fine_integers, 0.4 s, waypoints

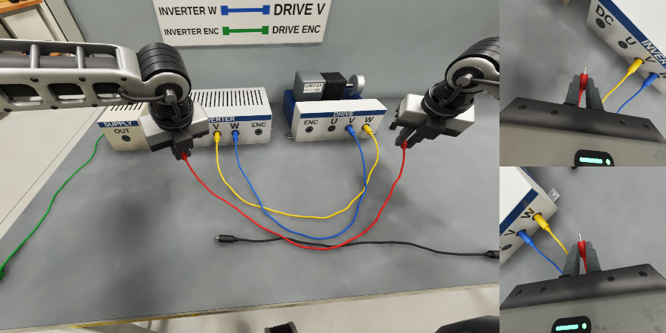R 428 -457 77, 28 -19 -94, -56 -83 1, 13. L 486 69 80, 32 11 -94, 33 -95 0, 13. Base. Head -11 46. Camera 119 -15 390, 68 -13 -72, -19 -98 0
42759,-45691,7745,28651,-8671,4970,1258,48639,6868,7951,-29956,-5016,-5250,1257,0,0,0,-1912,8017

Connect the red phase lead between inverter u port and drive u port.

49995,-36647,7644,30683,-1700,5338,46,54969,7477,7807,-31070,1745,-5473,37,16,-3,1,-1907,8015
